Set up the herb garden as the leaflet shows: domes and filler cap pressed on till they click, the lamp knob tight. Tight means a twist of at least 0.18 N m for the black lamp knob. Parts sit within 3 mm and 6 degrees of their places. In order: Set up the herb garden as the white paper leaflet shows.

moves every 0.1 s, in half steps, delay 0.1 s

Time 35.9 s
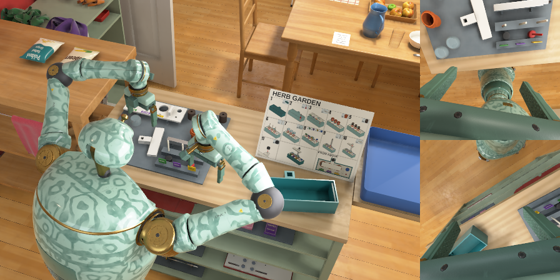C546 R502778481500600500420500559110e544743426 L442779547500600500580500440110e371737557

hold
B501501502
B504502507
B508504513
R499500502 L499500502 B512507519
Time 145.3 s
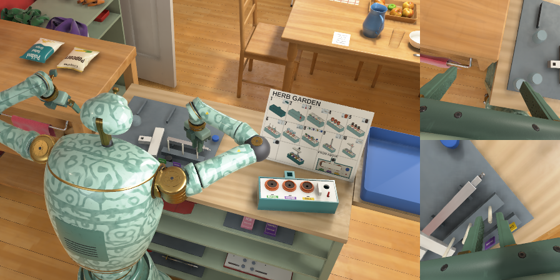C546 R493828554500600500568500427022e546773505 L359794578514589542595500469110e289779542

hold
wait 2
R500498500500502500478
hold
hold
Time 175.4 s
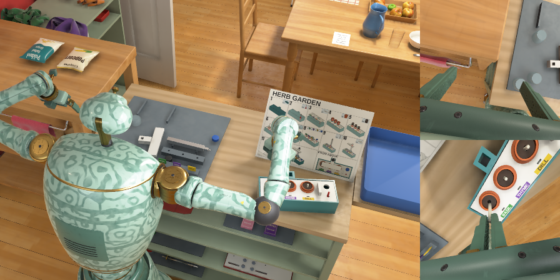C546 R567809509498600499568500426006e549783447 L359794578514590542595499469110e289779541

R499502502499500497500
R500504504
R500506504499500497500
R499508502
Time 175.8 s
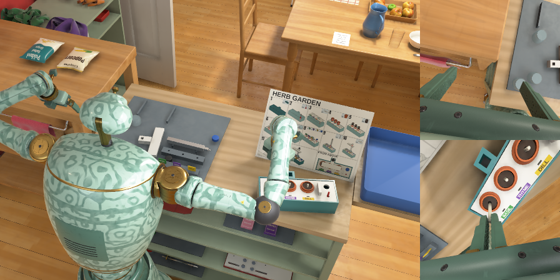C546 R567809510500600498568499426006e549783447 L359794578514590542595499469110e289779541

R498508499
R499506497
R501506498
R500506500
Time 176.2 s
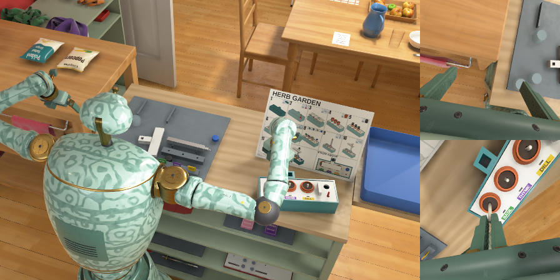C546 R567811510500600498568498426006e549783447 L359794578514590542595499469110e289779541

hold
hold
hold
R501522498
R501544498
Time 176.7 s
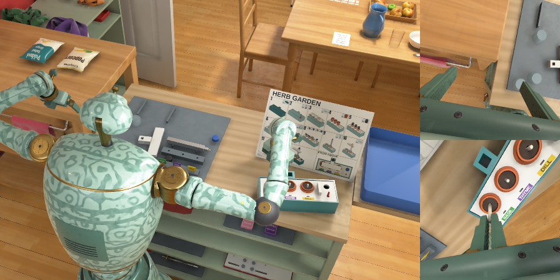C546 R567812510500600498568498426006e549783447 L359794578514590542595499469110e289779541

R501548498
R499540497
R498522499
hold
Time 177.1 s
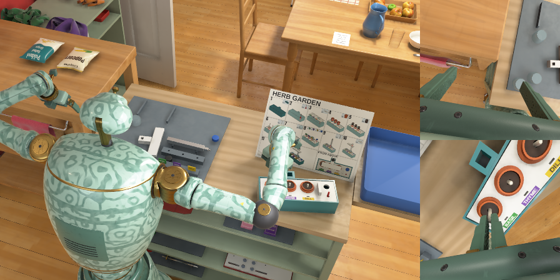C546 R567821510500600498568498426006e548784444 L359794578514590542595499469110e289779541

hold
hold
hold
R501512498
R501526498
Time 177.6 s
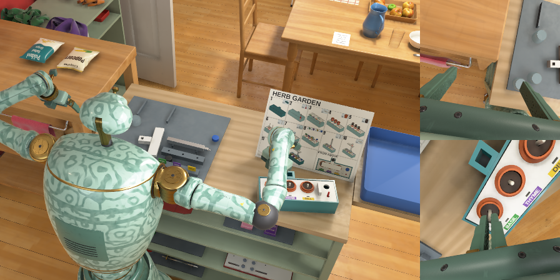C546 R567822510500600498568498426006e548784444 L359794578514590542595499469110e289779541

R501530498500502500500
R498524499
R498514499
hold
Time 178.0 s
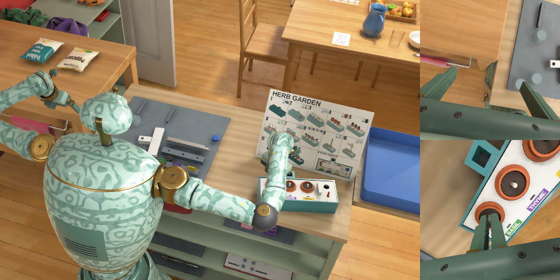C546 R567828510500600498567498426006e548785443 L359794578514590542595499469110e289779541

hold
hold
R500498500500500500540
R500498500500500500540
R500500500500500500540
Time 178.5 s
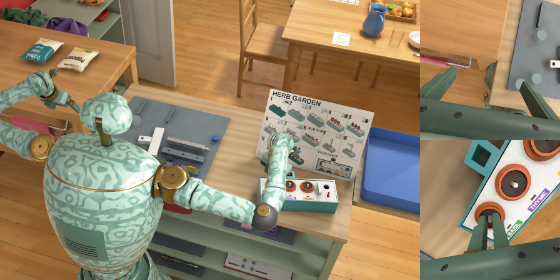C546 R567829510500600498567498426026e547785442 L359794578514590542595499469110e289779541

hold
hold
hold
R493484501
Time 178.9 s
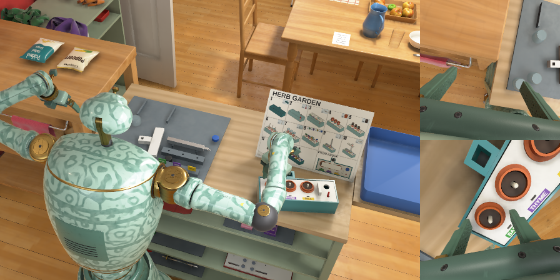C546 R567829510500600498567498426066e548785442 L359794578514590542595499469110e289779541

R482458505
R458450514
R429462525
R407480534
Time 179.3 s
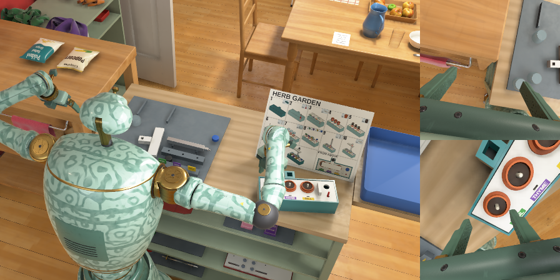C546 R561821512501600498567498426066e548784444 L359794578514590542595499469110e289779541

R401494538
R398504539
R397508538
R397508538
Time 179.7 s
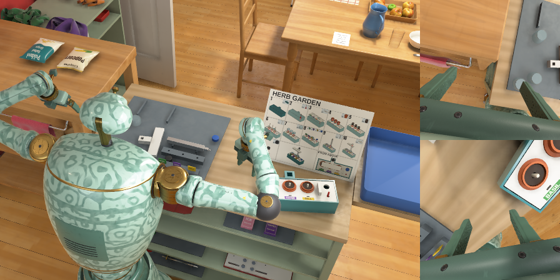C546 R540820521501600498567498426066e551783452 L359794578514590542595499469110e289779541

R398506539
R398508539
R397508538
R397508538
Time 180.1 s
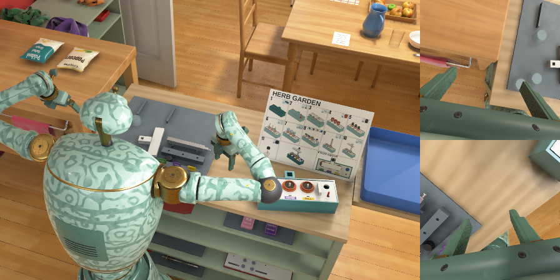C546 R518822530501600499567498426066e554783468 L359794578514590542595499469110e289779541

R398506539
R398508539
R396508540500500500500
R396508540
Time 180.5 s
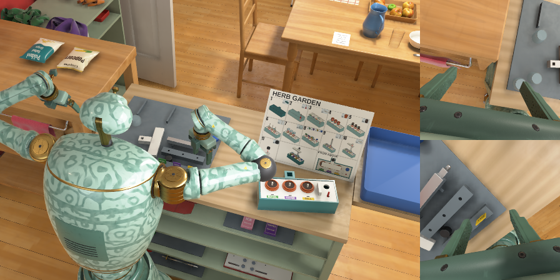C546 R496823538501600499567499426066e552784492 L359794578514590542595499469110e289779541

R396508540
R396508540
R396508540
R396508540
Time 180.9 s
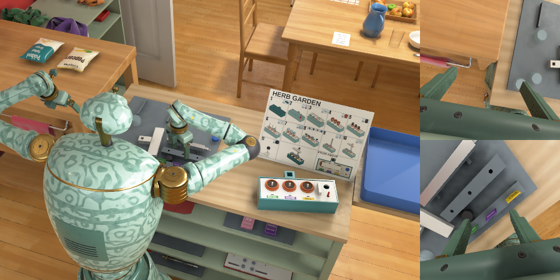C546 R474825547501600498567498426066e540786518 L359794578514590542595499469110e289779541

R396508540
R397510538
R398514539504502502500
R412520534
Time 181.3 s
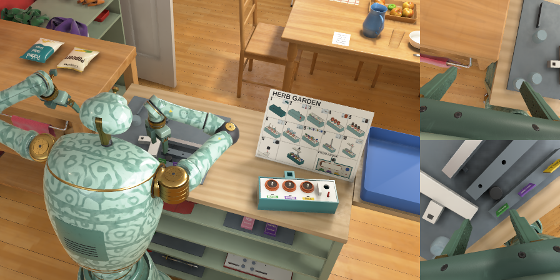C546 R452827556501600499567498426066e522787537 L359794578514590542595499469110e289779541

R433528526
R458524516
R481514507
hold
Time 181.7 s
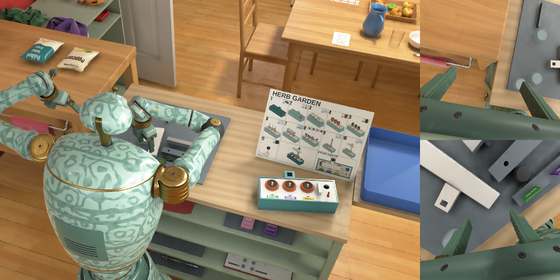C546 R439832560501600500567499425066e508790544 L359794578514590542595499469110e289779541

hold
hold
B500503500
R500498500 B500513501
B500525501
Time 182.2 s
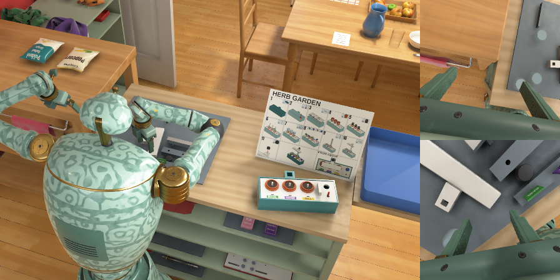C546 R439832561500600500566500425066e507790545 L359794578514590542595499469110e288779542

B500535501
B499542502
B499544502
B500540502
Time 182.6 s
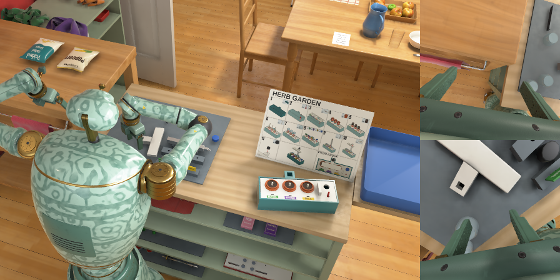C546 R425832565500600500567500426066e494790549 L345794582514590542595499469110e274779545

B500534501
B500523501
B500511500
hold
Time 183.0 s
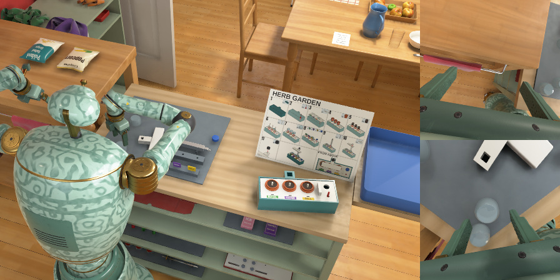C546 R410832570501600500567500426066e480790554 L330794586514590542595499470110e261779549

hold
hold
hold
R497504501
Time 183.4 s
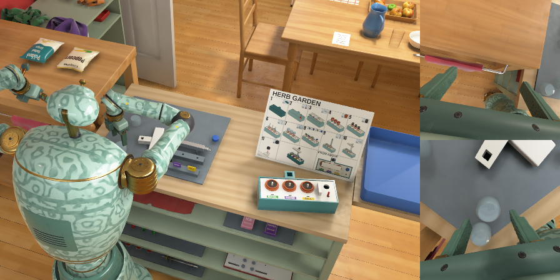C546 R410832570500600500567500426066e479790554 L330794586514590542595499470110e260779549

R497512503502498501500
R497532503
R499552502
R502554501
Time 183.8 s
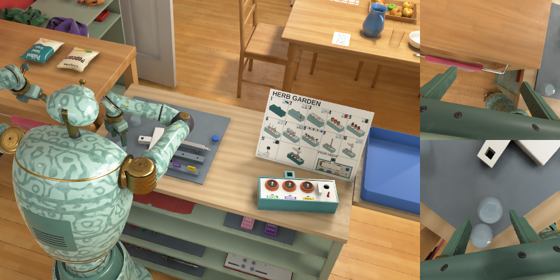C546 R409836570500600501568500426066e479792554 L330794586514590542595499470110e260779549

R501544498
R500528500
R500514500
hold
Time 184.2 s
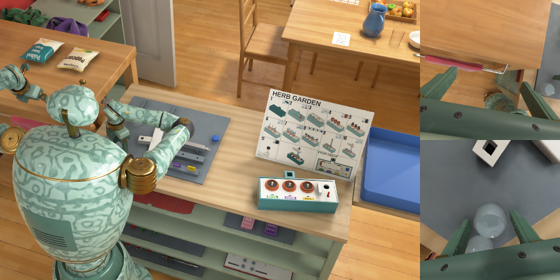C546 R410845570500600500568500427066e479798553 L330794586514590542595499470110e260779549

hold
hold
hold
R501500498501500498460
R501500498501500498460
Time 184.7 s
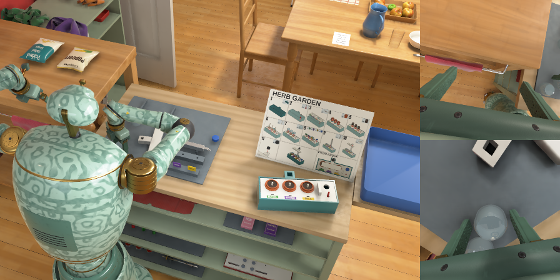C546 R410846571500600501568500426066e479799553 L330794586514590542595499470110e260779549

R498498499500500500460
R498498499502500501490
R501494498502500501490
R501468498500500500490
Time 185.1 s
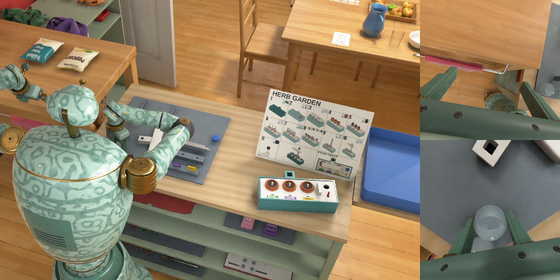C546 R410846570500600502568501426051e479799553 L330794586514590542595499470110e260779549

R503438497
R525428489
R553432480
R579454472
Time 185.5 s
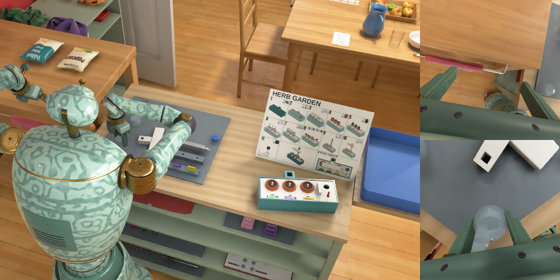C546 R413834569500600502568501426051e481792553 L330794586514590542595499470110e260779549

R595474466
R601486463
R603490464
R603492464
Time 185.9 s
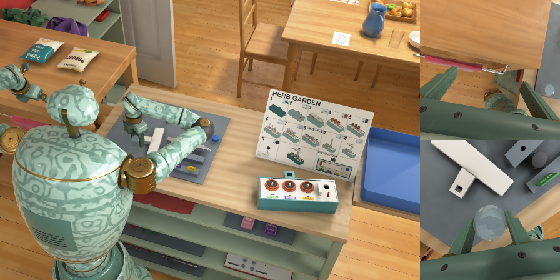C546 R433828562500600502568502426051e498787542 L330794586514590542595499470110e260779549

R605492463e577498405
R605492463
R603492462
R603492464498500499500
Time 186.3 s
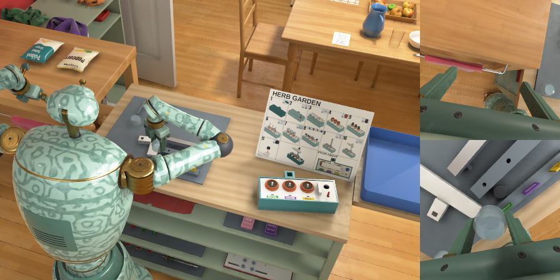C546 R456826554500600501568501426051e515786521 L330794586514590542595499469110e260779549

R603492464
R604492464
R604490464
R604490464500502500500
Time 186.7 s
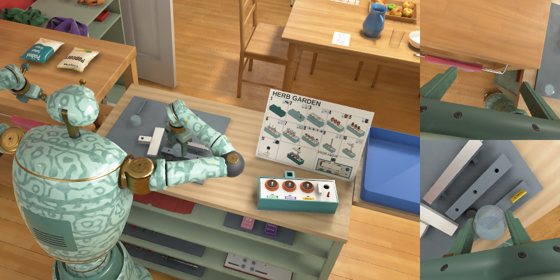C546 R478824547500600501568501427051e524784496 L330794586514590542595499469110e260779549

R603492464
R603492464
R605492463
R605492463
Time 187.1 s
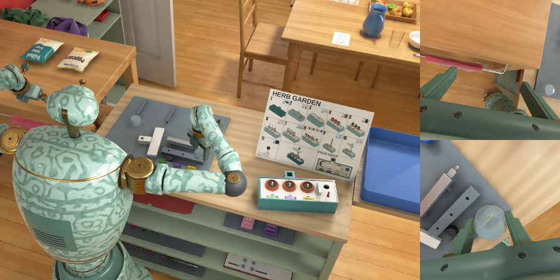C546 R500822539499600501567501426051e525783474 L330794586514590542595499470110e260779549

R604492464
R604492464
R604492464
R605492463
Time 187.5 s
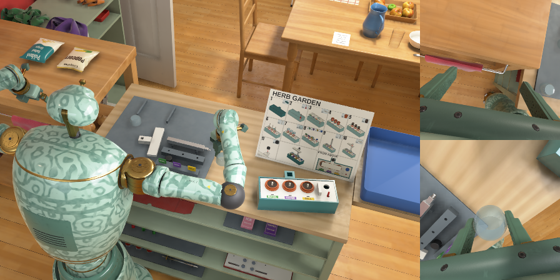C546 R522821531499600501567501426051e523783462 L330794586514590542595499470110e260779549

R604492464
R606492465
R605494463500500500500
R605492463
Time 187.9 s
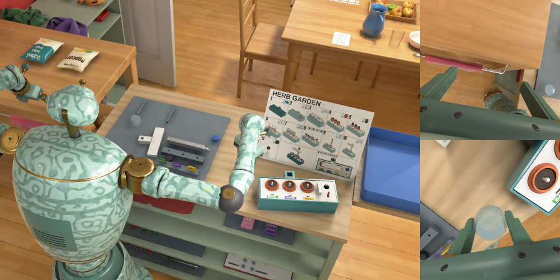C546 R545819524499600500567501426051e521782458 L330794586514590542595499470110e260779549

R607492463
R606496465
R604502466
R604510464500500496500
